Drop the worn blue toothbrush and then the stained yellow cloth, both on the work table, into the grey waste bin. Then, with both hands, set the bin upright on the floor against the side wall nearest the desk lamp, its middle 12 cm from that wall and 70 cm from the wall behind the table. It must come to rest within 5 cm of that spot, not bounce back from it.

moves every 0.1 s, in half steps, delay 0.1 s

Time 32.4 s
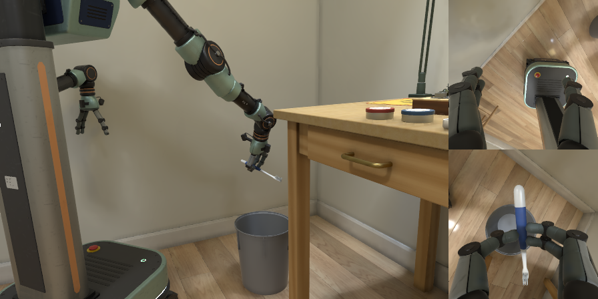C513 R526590564486591540560475576009t500485630i512512630m488511630e485486502 L360547584500600500591500458126t500575645i512426647m488426647e327504514

R499538498e501540502 L497540499e501542502
R499538498e501540502 L497540499e501542502
R498536501e499542498 L500538500e501540502
R497538499e500540500 L500538500e501540502
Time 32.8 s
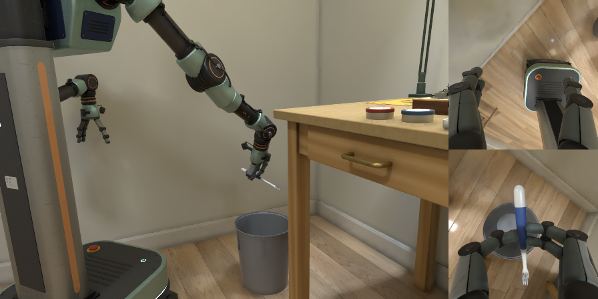C513 R526598564486591540560475576009t500485630i512512630m488511630e485495502 L360555584500600500591500458126t500575645i512426647m488426647e327513514

R499538498e499542498 L499538498e501540502
R500538500e502538504 L497540499e500542500
R499540498e502538504 L497542499e500542500
R497538499e500542500 L500540500e501542502
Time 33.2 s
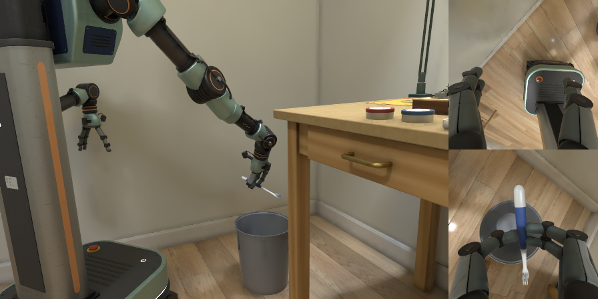C513 R526607564486591540560475576009t500485630i512512630m488511630e485504502 L360564584500600500591500458126t500575645i512426647m488426647e327523514

R497536499e498544496 L500538500e501542502
R499536498e501538502 L499538498e501540502
R499538498e502538504 L499540498e500540500
R500536500e500540500 L499538498e501540502
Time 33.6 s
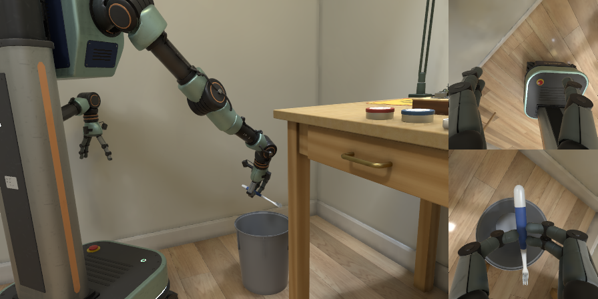C513 R526617564486591540560475576009t500485630i512512630m488511630e485513502 L360574584500600500591500458126t500575645i512426647m488426647e327532514

R500536500e499542498 L498538501e501542502
R499538498e499542498 L498540501e501542502
R497538499e500540500 L499540498e501540502
R497536499e498542496 L499536498e501540502
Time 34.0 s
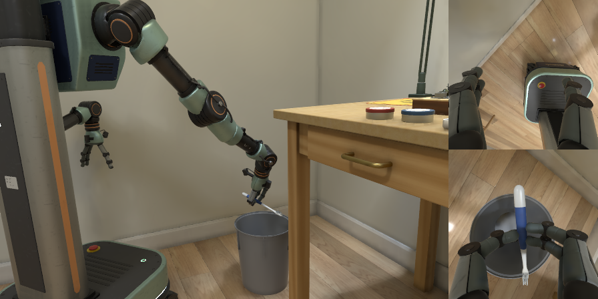C513 R526626564486591540560475576009t500485630i512512630m488511630e485522502 L360583584500600500591500458126t500575645i512426647m488426647e327541514

R499530498e495550487 L499532498e501542502
R499524498e496550479 L498524501e502538504
R500516500e497534490 L500518500e502528504
R500510500e500514500 L499512498e501514502
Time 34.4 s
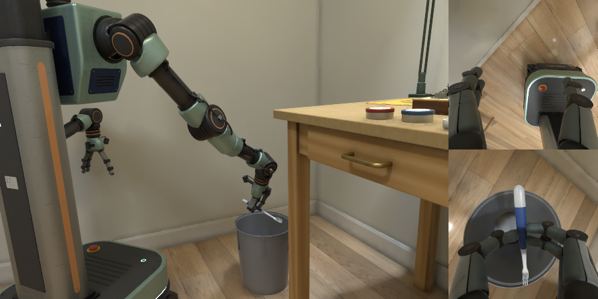C513 R526633564486591540560476576009t500485630i512512630m488511630e484533499 L360589584500600500591500458126t500575645i512426647m488426647e327549514

Re502504504
L497502499
hold
hold
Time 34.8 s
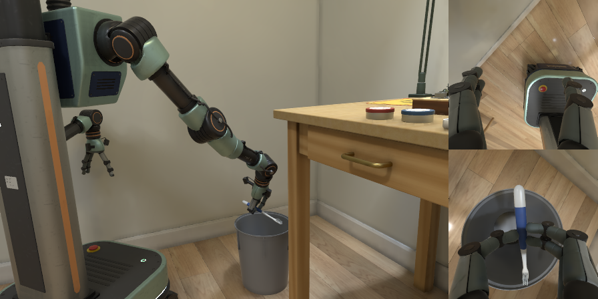C513 R526634564486591540560475576009t500485630i512512630m488511630e484535498 L360591584500600500591500458126t500575645i512426647m488426647e327551514

hold
R499504498t500506496i500497500m500498500e501504502 L500506500
R499514498e501516502 L500516500e502518499
R498528501e501530502 L499530498e500532500
R498542501t500505497i500496498m500496498e501534511 L499542498e500540500
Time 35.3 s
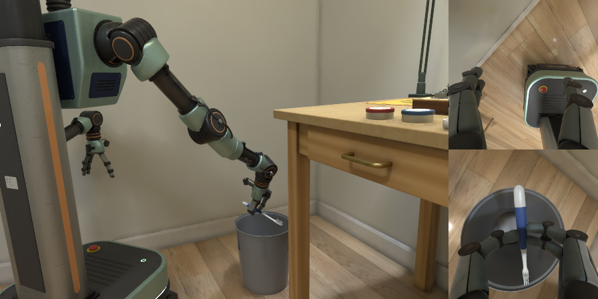C513 R526636563486591540560475576010t500486629i512512631m488512631e484536499 L360593584500600500591500458126t500575645i512426647m488426647e327553514

R500552500e507524528 L499552498e499542498
R500548500i500494496m500495497e506530520 L500548500e500542500
R498542501e502538508 L500544500e500542500
R499538498e499542498 L500538500e500540500
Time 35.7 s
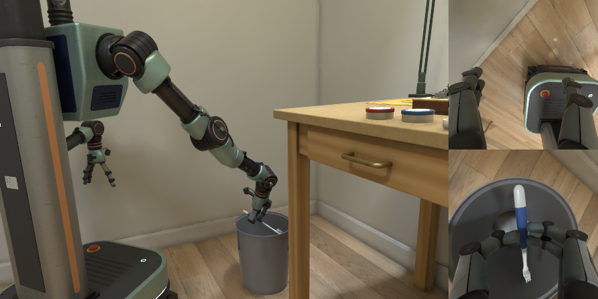C513 R526646564486590540560475576008t500487628i512512631m488511631e485543502 L360603584500600500591500458126t500575645i512426647m488426647e327562514

R499538498e501540502 L497540499e500540500
R499536498e499542498 L498538501e499540503
R500536500e500540500 L500540500e501540502
R500536500e499542498 L499538498e501542502
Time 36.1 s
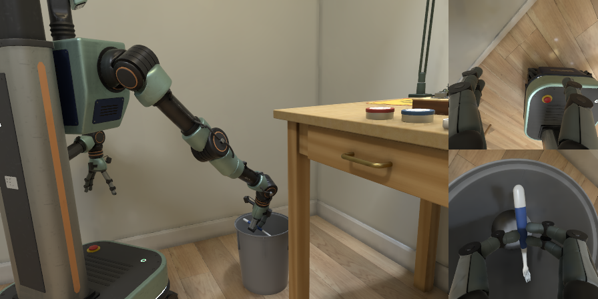C513 R526655564486591540560475576008t500487628i512512631m488511631e485552502 L360612584500600500591500458126t500575645i512426647m488426647e327571514

R500532500e497546490 L499534498e501540502
R499526498e494554476 L500526500e502540504
Re495534482 L500512500e502526504
Rt500504499
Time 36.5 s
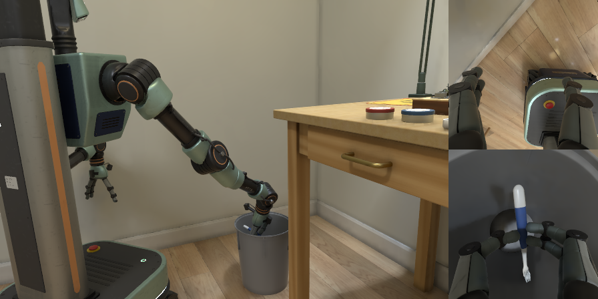C513 R526663564486591540560475576008t500487628i512512631m488511631e484563499 L360620584500600500591500458126t500575645i512426647m488426647e327580514

hold
hold
hold
Ri500495498
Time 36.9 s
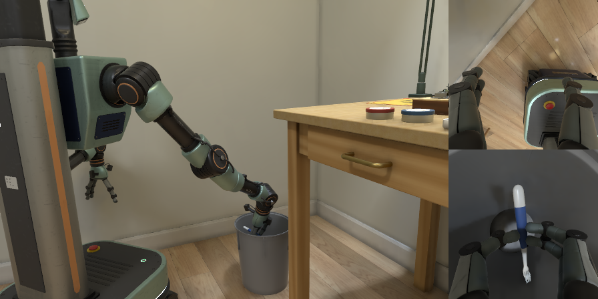C513 R526663564486591540560475576008t500486629i512511630m488511631e484564498 L360620584500600500591500458126t500575645i512426647m488426647e327580514

Rt500500503i500499502m500500502
Rt500485514i500518514m500518514
Rt500459519i500541519m500541519
Rt500449513i500555512m500552512
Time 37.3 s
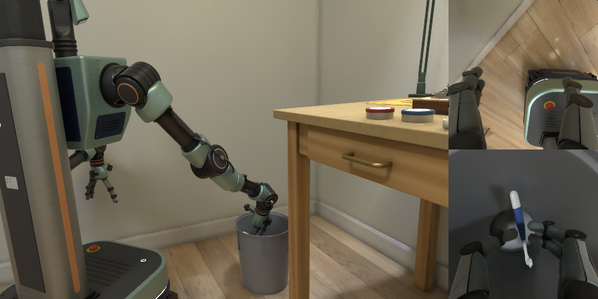C513 R526663564486591540560475576025t500478639i512520640m488520640e484564499 L360620584500600500591500458126t500575645i512426647m488426647e327580514

Rt500456503m500545502
Rt500475497
Ri500511497m500512497
Rt500496498
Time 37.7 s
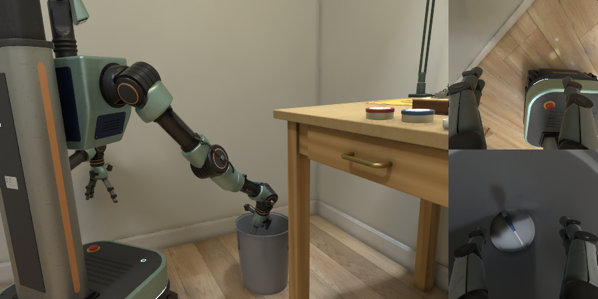C513 R526663564486591540560475576126t500427646i512568648m488572648e484564499 L360620584500600500591500458126t500575645i512426647m488426647e327580514

Rt500497499
R499492498e501492502 L500494500e500494500
R499478498t500500501e501480502 L500480500e500480500
R500460500t500501500e499466498 L497462499e500466500
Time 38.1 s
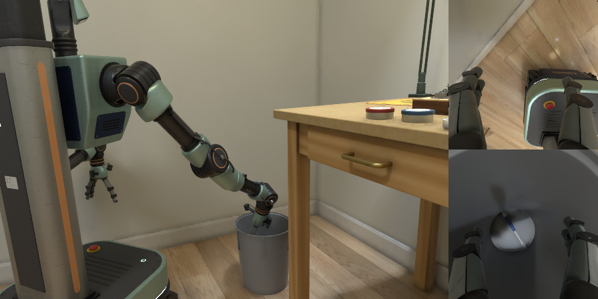C513 R526662564486591540560475576126t500424645i512573647m488574646e484564498 L360619584500600500591500458126t500575645i512426647m488426647e327580514

R497448499t500501500e497464490 L497450499e499458503
R497446499e497464486 L500446500e502458504
R499454498e500462496 L500454500e501460502
R500458500e501458502 L500460500e500460500
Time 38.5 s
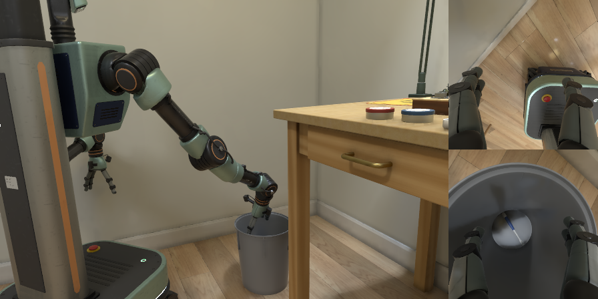C513 R526652564486591540560475576126t500425645i512573646m488574646e484556496 L360608584500600500591500458126t500575645i512426647m488426647e327572515

R500458500e501458502 L499460498e500460500
R497456499e501460502 L499460498e500460500
R499462498e503454510 L499464498e499458498
R499478498e504456521 L500478500e499466498
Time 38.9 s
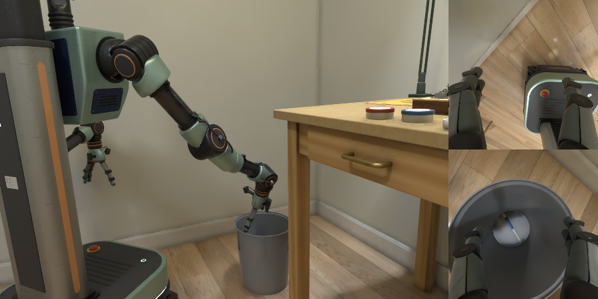C513 R526643564486591540560475576126t500425645i512573646m488574646e484548496 L360600584500600500591500458126t500575645i512426647m488426647e327563515

L498492501
hold
hold
hold
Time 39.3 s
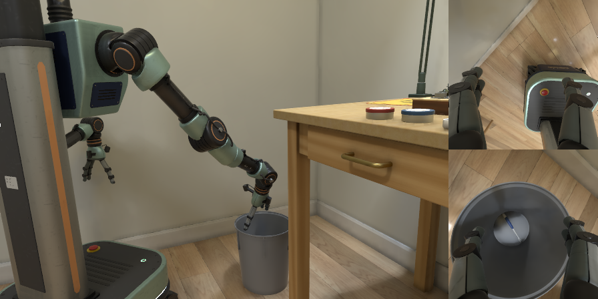C513 R526642564486591540560475576126t500425645i512573646m488574646e484542499 L360598584500600500591500458126t500575645i512426647m488426647e327559514

hold
R500488500
R500478500
R500462500
R502444499
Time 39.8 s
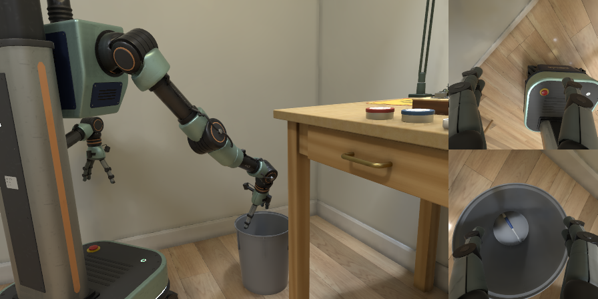C513 R526639564486591540560475576126t500425645i512573646m488574646e484543496 L360598584500600500591500458126t500575645i512426647m488426647e327559515

R503430501498498496500
R507422501495494491500
R519412497490488485500
R533404494487486480500
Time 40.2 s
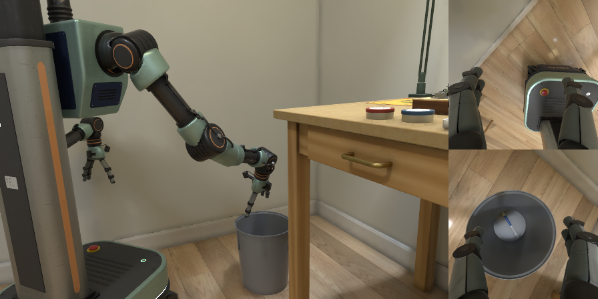C513 R527628564488591539559475577126t500425645i512573646m488574646e483546485 L360598584500600500591500458126t500575645i512426647m488426647e327559515

R539398493488486481500
R539402493490486485500
R540398495490488485500
R539402493491490487500
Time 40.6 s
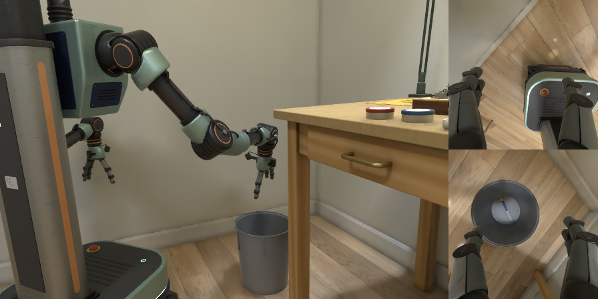C513 R536604562498596529546475585126t500425645i512573646m488574646e489543482 L360598584500600500591500458126t500575645i512426647m488426647e327559515

R541400492492490488500
R541400492492490488500
R541402492492490488500
R541402492492490488500
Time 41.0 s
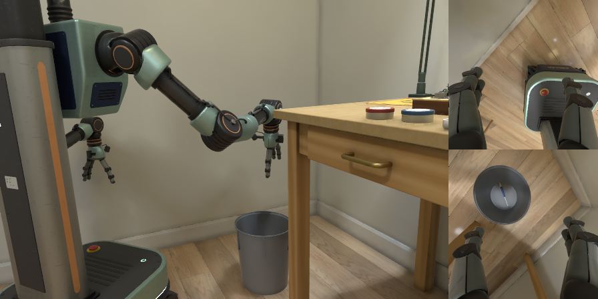C513 R544586561505597524538476589126t500425645i512573646m488574646e496536482 L360598584500600500591500458126t500575645i512426647m488426647e327559515

R542400490492490488500
R543400487494490488500
R542400485494490488500
R541404484492490488500
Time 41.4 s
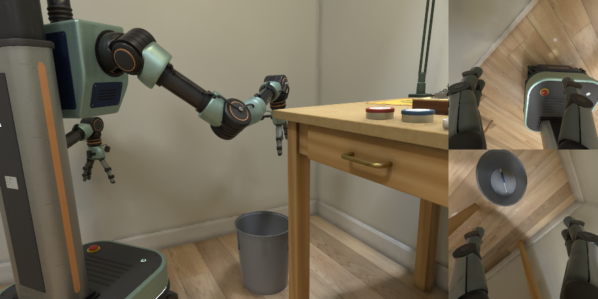C513 R555562558513597519527478594126t500425645i512573646m488574646e503528485 L360598584500600500591500458126t500575645i512426647m488426647e327559515

R544406480492490488500
R545406477492490488500
R547408474494488488500
R549410468494488488500
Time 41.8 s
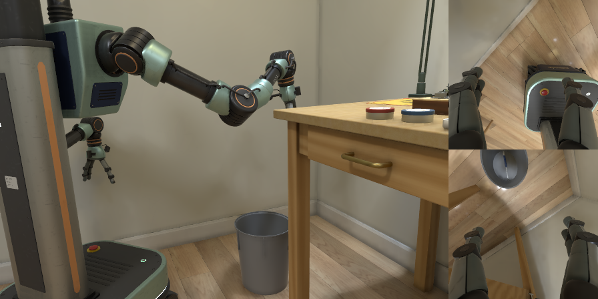C513 R563544555519597515519482596126t500425645i512573646m488574646e509519489 L360598584500600500591500458126t500575645i512426647m488426647e327559514

R551414463493488486500
R551420458494488488500
R554424452494486488500
R555430445494486488500
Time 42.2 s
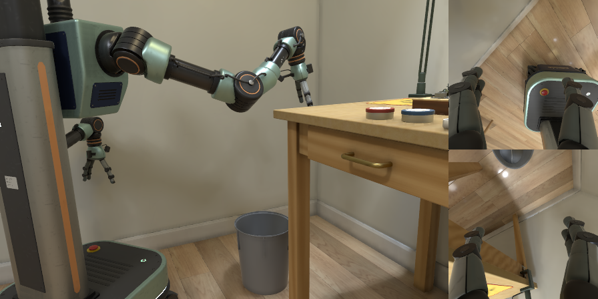C513 R576523546528595512507486599126t500425645i512573646m488574646e513509491 L360598584500600500591500458126t500575645i512426647m488426647e327559514

R558438437495486487500
R561444431495486487500
R561456426495484487500
R560466424496484488500
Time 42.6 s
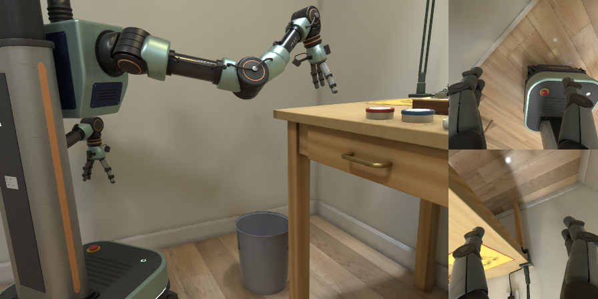C513 R590509532535593511495490599126t500425645i512573646m488574646e517499486 L360598584500600500591500458126t500575645i512426647m488426647e327559514

R562474419499486489500
R562482414499486489500
R558490416497484490500
R559498414499484489500
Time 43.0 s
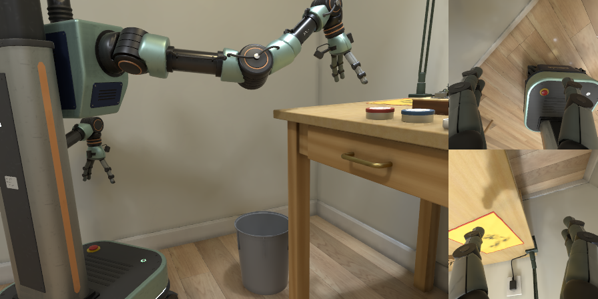C513 R604504515540590514483492598126t500425645i512573646m488574646e519492477 L360598584500600500591500458126t500575645i512426647m488426647e327559515

R556506417500484491500
R553512419500486491500
R545518430500486491500
R538522442500488491500
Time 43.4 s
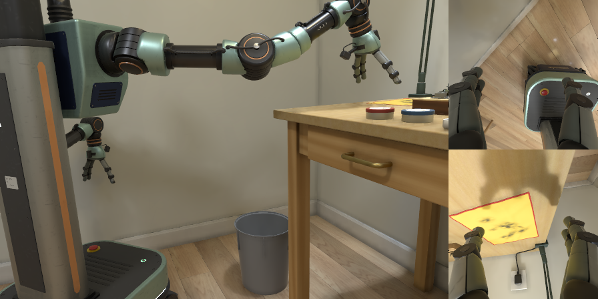C513 R617506497544588519470494595126t500425645i512573646m488574646e520486471 L360598584500600500591500458126t500575645i512426647m488426647e327559515

R529524456499490494500
R519526468500490496500
R511522481500492496500
R503516489500496496500
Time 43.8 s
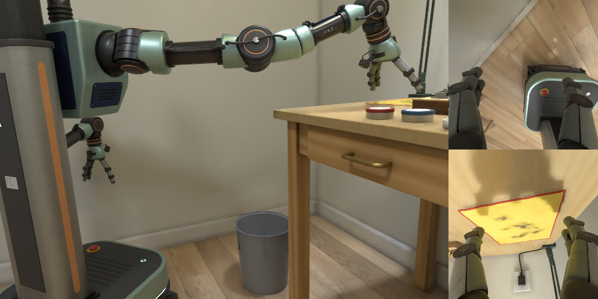C513 R624512487545586524461495592126t500425645i512573646m488574646e520482470 L360598584500600500591500458126t500575645i512426647m488426647e327559515

R500508496
hold
hold
hold
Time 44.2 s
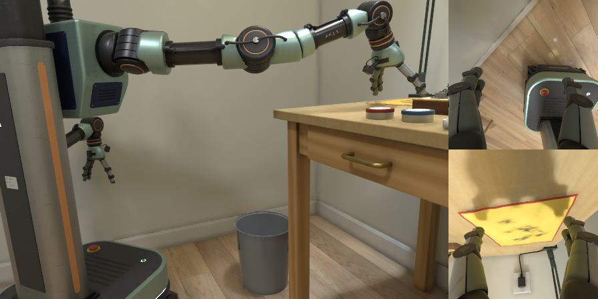C513 R625515485546585525460496591126t500425645i512573646m488574646e520483469 L360598584500600500591500458126t500575645i512426647m488426647e327559515

hold
hold
R496498500
hold
hold
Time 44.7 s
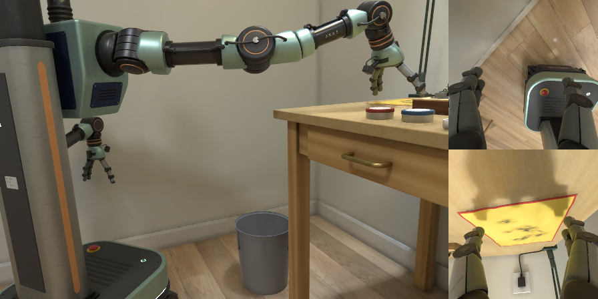C513 R625515486546585524460496591126t500425645i512573646m488574646e520483468 L360598584500600500591500458126t500575645i512426647m488426647e327559515

hold
R495508494498498501500
R492520488499500503500
R492520488
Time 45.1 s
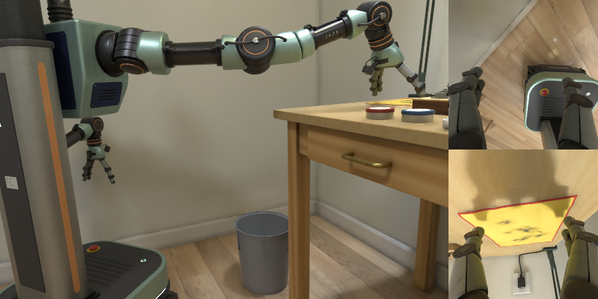C513 R625515486546585524460496591126t500425645i512573646m488574646e520484468 L360598584500600500591500458126t500575645i512426647m488426647e327559515

R494514492
R496512497
R497508499
hold
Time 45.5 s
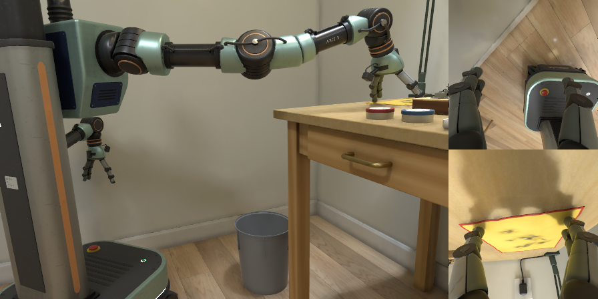C513 R624520484545586524460496591126t500425645i512573646m488574646e519486465 L360598584500600500591500458126t500575645i512426647m488426647e327559515

R495500498498498501500
R492502497497498504500i500501500
R486500498497500508500
R477500498495500512500t500501501
